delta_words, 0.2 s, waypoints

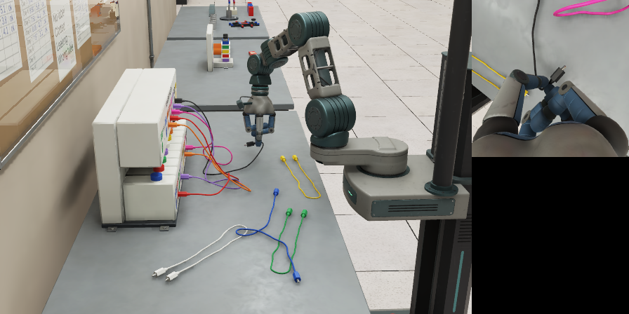R 71 729 1983, -4 98 -18, -2 18 98, 0, tips 0 -18 155, -23 0 94, 0 -3 147, 16 0 123. Base. Camera 789, 0 37 93, 100 1 0

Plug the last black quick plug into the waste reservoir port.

R right 4 up 2 away 7 tipaway 1 tipleft 1 open 1t500508495i499500504m500498499r507500488 B500500500
